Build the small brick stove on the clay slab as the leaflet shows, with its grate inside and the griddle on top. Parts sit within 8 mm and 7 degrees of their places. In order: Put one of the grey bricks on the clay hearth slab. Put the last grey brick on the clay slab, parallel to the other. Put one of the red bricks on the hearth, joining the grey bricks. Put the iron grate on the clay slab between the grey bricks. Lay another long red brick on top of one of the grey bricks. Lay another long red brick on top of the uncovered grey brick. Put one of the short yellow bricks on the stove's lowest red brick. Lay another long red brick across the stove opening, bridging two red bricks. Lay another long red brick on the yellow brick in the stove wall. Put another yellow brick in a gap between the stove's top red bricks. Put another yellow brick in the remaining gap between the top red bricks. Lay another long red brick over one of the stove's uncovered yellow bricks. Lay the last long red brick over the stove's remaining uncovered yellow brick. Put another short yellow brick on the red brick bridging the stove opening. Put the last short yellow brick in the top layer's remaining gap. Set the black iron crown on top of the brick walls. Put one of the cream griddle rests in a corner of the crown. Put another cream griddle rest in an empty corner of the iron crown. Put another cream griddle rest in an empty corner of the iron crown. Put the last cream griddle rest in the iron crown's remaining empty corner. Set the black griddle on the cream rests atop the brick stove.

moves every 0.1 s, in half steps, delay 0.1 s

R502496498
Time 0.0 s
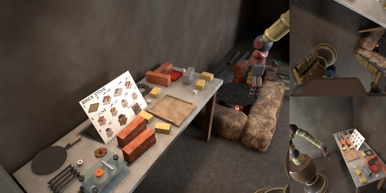C537 R635677485500600500521500598132e674528429

B501500500
B504500500
B508500500
R498498498 B512501500
B516501500
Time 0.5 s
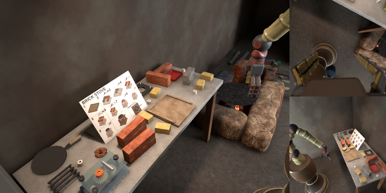C537 R633677486500600500521500598132e671528430

B520501500
B524501500
B527502500
B531502500
B534502500
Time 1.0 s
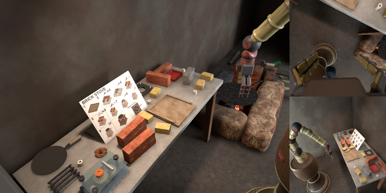C537 R621677487500600500521500598132e661528431

B537502500
B539502500
B542502500
B544502500
B545502500
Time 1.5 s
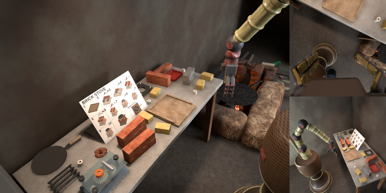C537 R599677491500600500521500598132e637528435

B546503500
B548503500
B549503500
B549502501
B549502501
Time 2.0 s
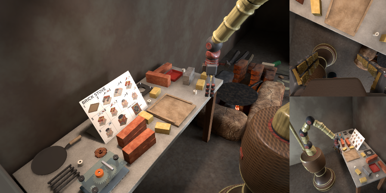C537 R576677494500600500521500598132e618528438

B548502500
B548503500
B547503500
B545503500
B543502500
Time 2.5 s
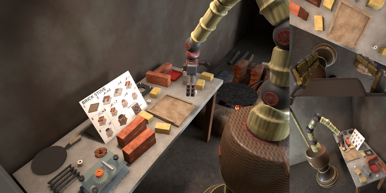C537 R549677498500600500521500598132e588528443

B541502500
B539502500
B537502500
B534502500
B530502500
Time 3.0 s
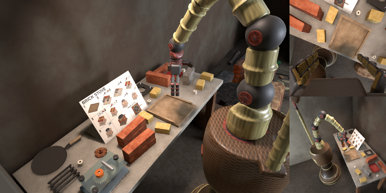C537 R529677501500600500521500598132e568528446

B527501500
B523501500
B519501500
B516501500
B512500500
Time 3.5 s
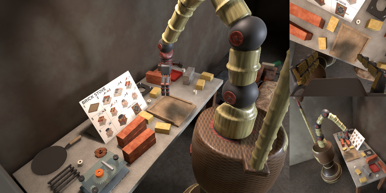C537 R518677503500600500521500598132e557528447

B508500500
hold
hold
hold
R514500524500512500460
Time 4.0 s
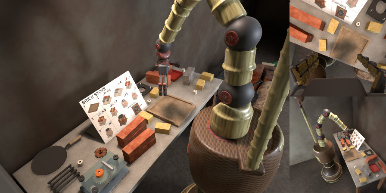C537 R516677504500600500521500598132e555528448

R525504551500524500460
R535506574500532500460
R542506581500536500500
R546506583502538500460
R546506581502538498460
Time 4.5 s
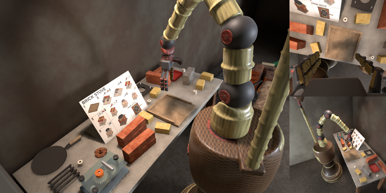C537 R525679522499600499547501588114e557532459

R544506581502538498464
R542508583502538498500
R544510583502538500500
R544508583502538500500
R544508583502538498500
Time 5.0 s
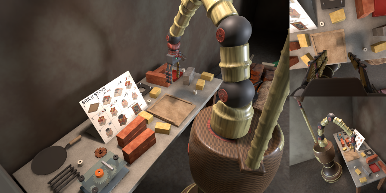C537 R535682542499600499572501569078e559538471

R544508583502538498500
R544510583502540498500
R544510583502540500500
R542512581502538500500
R542510583502538500500
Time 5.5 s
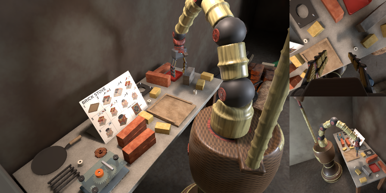C537 R547685567499600499593501536078e565550488

R544512583502538498500
R544512583502538498500
R544514583502538500500
R542516583502538500500
R544518583502538500500
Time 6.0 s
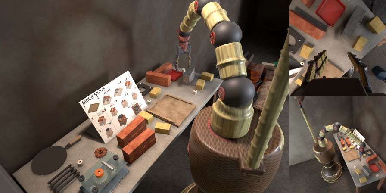C537 R557689587500600499600501505078e569561499

R544518583504538498500
R542520581504538498500
R540524579502536500500
R537526570502534500500
R534530562502528500500
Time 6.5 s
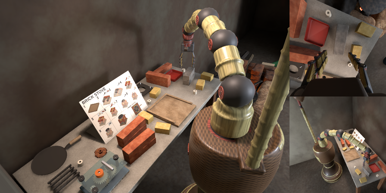C537 R568697611500600499595500468078e575587514

R526532545502522500500
R517532530502514500500
R507518513502508498500
R502504502
hold
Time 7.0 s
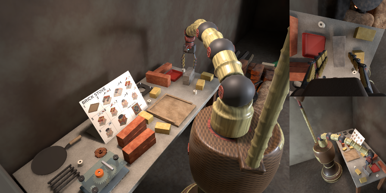C537 R572704619500600499590499457078e577601519

hold
hold
hold
R502494496
R503492494
hold
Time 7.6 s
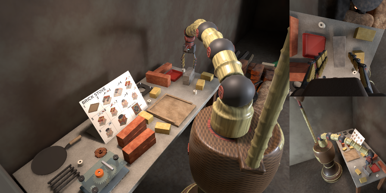C537 R572703619500600500590500457078e577601519

R501494494
hold
hold
R507516491
R510536485
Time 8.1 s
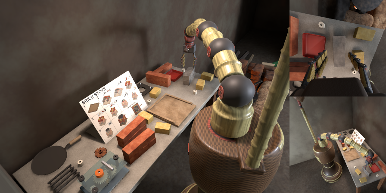C537 R572703619500600500590500457078e577600519

R510552485
R505552492502500502500
R502546496
R500532496
R500516496
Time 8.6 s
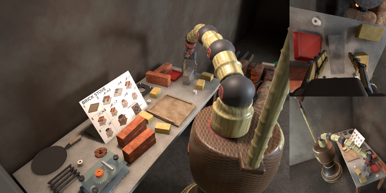C537 R573717617499600500590500457078e578607520

hold
hold
hold
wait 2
R502496496500500500462
hold
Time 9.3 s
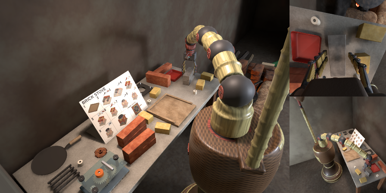C537 R573718617500600500590501457078e578607520

hold
R500494498
hold
hold
hold
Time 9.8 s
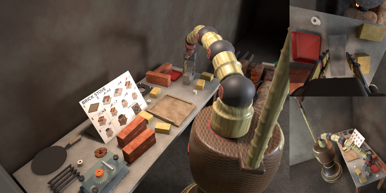C537 R573718617500600500590500457055e578607520

hold
hold
hold
R499488490
R494470477500494500500
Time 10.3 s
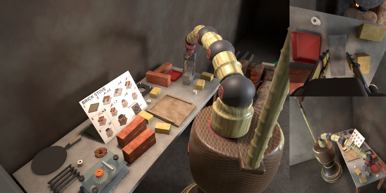C537 R573718617500600500590500457054e578607520

R482458456500486500500
R467452430502476500500
R456460405500468500500
R453470395498466500500
R453478395498464500500
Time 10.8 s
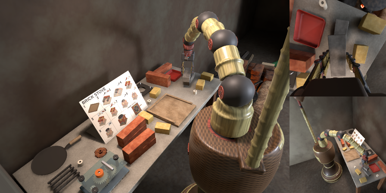C537 R566711601500600501597500475054e574586513

R452486397498464500500
R453488395498464500500
R451488394498464500500
R451490392498464500500
R451492394498464500500
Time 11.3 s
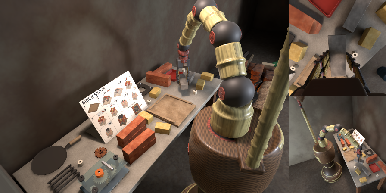C537 R551709571500600501599500511054e565564497

R451494394498464502500
R453496395498462502500
R453496395498464500500
R453498395498464500500
R451500394498464500500
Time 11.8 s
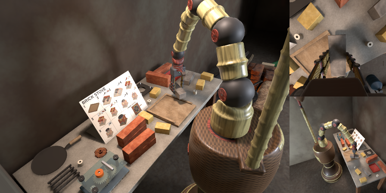C537 R538710543500600501590499543054e557555485

R453502393498464500500
R452502397498464500500
R454504399498466500500
R457508409498468502500
R464510418498472502500
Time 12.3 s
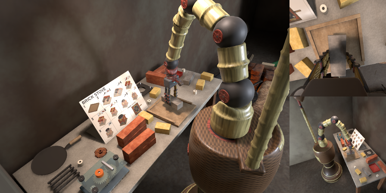C537 R527713519500600501574499568054e550551476

R471512433498478500500
R477518447498482500500
R485516466500488502500
R495506485
R500496496500500500500
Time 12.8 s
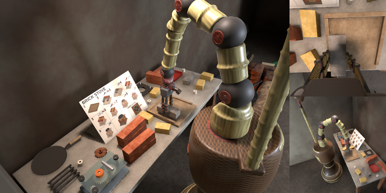C537 R520718505500600501561500579054e543552471

hold
hold
hold
R500498500
R500504502
R500514502
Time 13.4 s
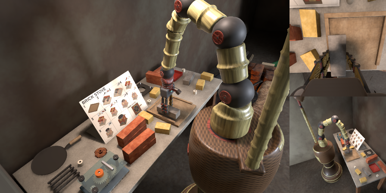C537 R520719505500600500561500579054e542553471

R500518502
R502518498
R502510498
hold
hold
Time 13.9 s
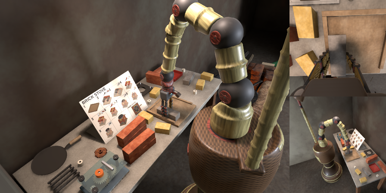C537 R520724506500600500561500579054e540557474

R502500498500500500524
hold
hold
hold
hold
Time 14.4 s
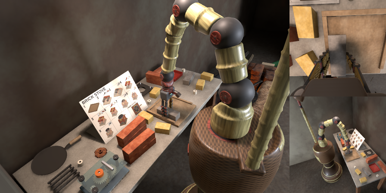C537 R520724506500600500561500579054e540557475

hold
hold
hold
hold
hold
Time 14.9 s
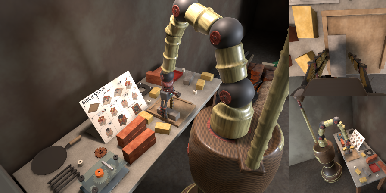C537 R520725506500600500561500579078e540557475

R500492498
R500468498
R504442504502502500500
R515428528502512500500
R531432553500522500500
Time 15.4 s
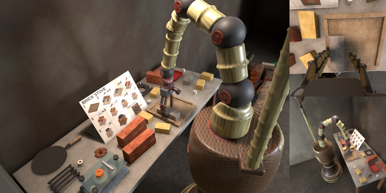C537 R521717507500600501562499578078e542553472

R540446581498528500500
R547462593498532500500
R548474596500534500500
R549480594502534500500
R548484596502534498500
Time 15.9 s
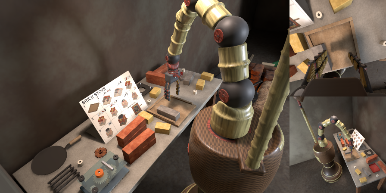C537 R531706529499600500581501558078e553549476

R550488596500534498500
R550490598500534498500
R550494596502534500500
R548496596502534500500
R548498596502536498500
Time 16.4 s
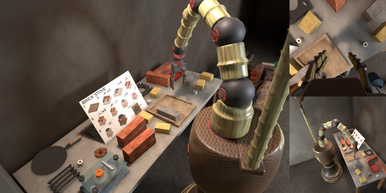C537 R545705558499600499596501527078e562557490

R548498597502536498500
R550500598502534498500
R550502598502534500500
R548506596502534500500
R548508596502534500500
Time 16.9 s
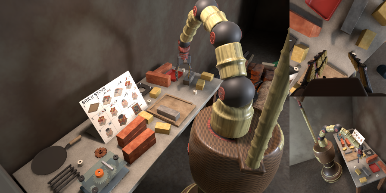C537 R557705582500600499600500498078e568567500

R548508596502534500500
R547510591502532498500
R543512585502530498500
R539516574502528500500
R533518566504524500500
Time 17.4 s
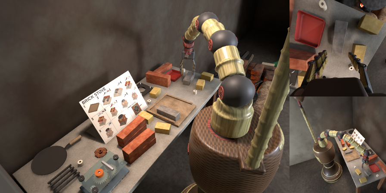C537 R570710608500600499594500467078e575592515

R527522551504518500500
R518522536502514500500
R510514519
hold
hold
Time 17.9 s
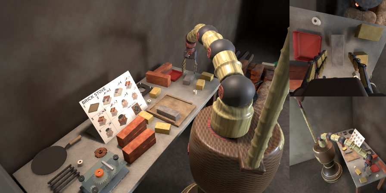C537 R574715617499600499590500457078e578606519

hold
hold
hold
R502514496502504500500
R502534496502508498500
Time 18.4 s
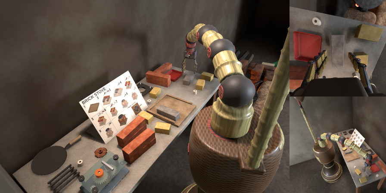C537 R574715617499600500590501456078e578606519

R503550494
R500552498500502500500
R502544498
R502534496
R500514496
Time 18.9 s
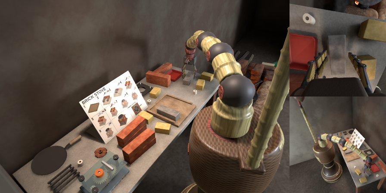C537 R574728617500600500589500454078e578615520

R500502496
hold
hold
R502496496500500500462
hold
hold
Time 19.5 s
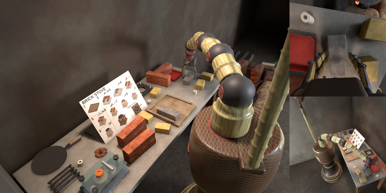C537 R574729617500600500589500454078e578617521

hold
hold
hold
hold
hold
hold
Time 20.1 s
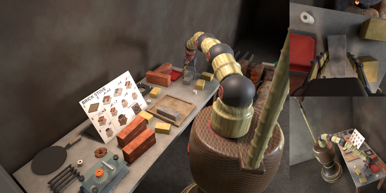C537 R574729617500600500589500454064e578617521

hold
hold
hold
hold
hold
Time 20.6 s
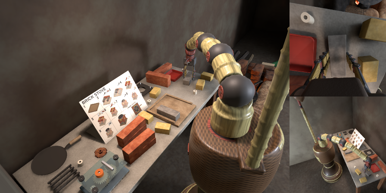C537 R574729617500600500589500454054e578617521

R501492494
R499474488500496500500
R494452477500492500500
R484434456502480500500
R475428433502468500500
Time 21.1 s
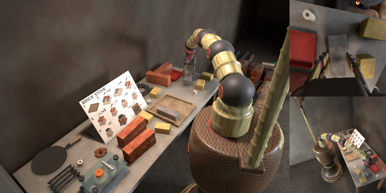C537 R573725615500600500591500458054e577610520

R470444417500462500500
R470456417498460500500
R470470417496460500500
R470474418496460500500
R470476418498460500500
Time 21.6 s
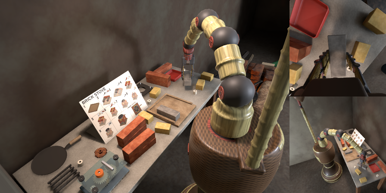C537 R564714591500600501600500496054e572579508

R470476417498460500500
R470478417498460500500
R470482417498460502500
R472486417498460502500
R470486417498462500500
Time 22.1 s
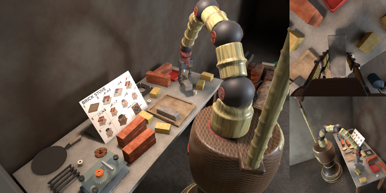C537 R556711570500600501595500532054e568565497

R470490417500462500500
R470492417500460500500
R470496417498460500500
R470500418498460500500
R472508421498462500500
